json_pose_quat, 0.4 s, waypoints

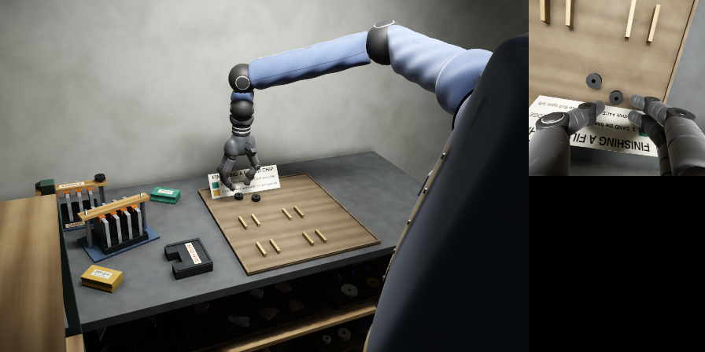R 797 -530 928, 1 0 -100, 51 86 1, 39, tips 0 -32 177, 15 30 178, -15 30 178. Camera 97 611 1654, 41 -78 -46, -87 -49 5
{"arm": {"position": [0.797, -0.530, 0.928], "rotation": [0.003, 0.264, 0.964, 0.003], "gripper": 0.039, "thumb": [0.000, -0.032, 0.177], "index": [0.015, 0.030, 0.178], "middle": [-0.015, 0.030, 0.178]}}

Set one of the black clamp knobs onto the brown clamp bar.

{"arm": {"position": [0.796, -0.530, 0.884], "rotation": [0.003, 0.264, 0.965, 0.003], "gripper": 0.040, "index": [0.015, 0.031, 0.178]}}
